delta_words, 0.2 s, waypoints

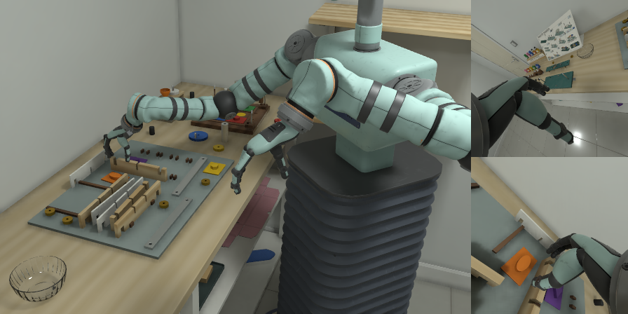R -348 746 1366, 1 100 0, -90 1 43, 52, tips 13 7 105, 18 72 105, 4 72 105. L 53 466 774, 0 100 0, 91 0 42, 81, tips 13 10 103, 18 -89 104, 3 -90 105. Base. Camera 828, 1 48 88, 100 -2 0

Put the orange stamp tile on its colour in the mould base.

R left 13 down 3 near 18 cw 2 tipleft 1 open 1t500500500i500500500m500500500 L right 0 tipaway 0 B500500500
